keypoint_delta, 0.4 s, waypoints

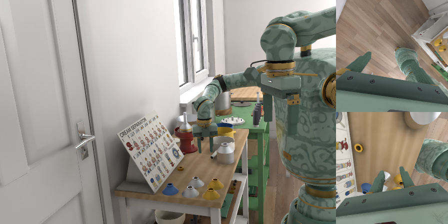R 133 537 1393, 0 100 1, 100 0 4, 42. L 259 238 764, 0 100 0, -16 0 99, 110. Base. Camera 662, -2 24 97, 100 8 0

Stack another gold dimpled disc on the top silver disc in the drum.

R523556385501500498501500498 L500500500500500500500500500 B500500500
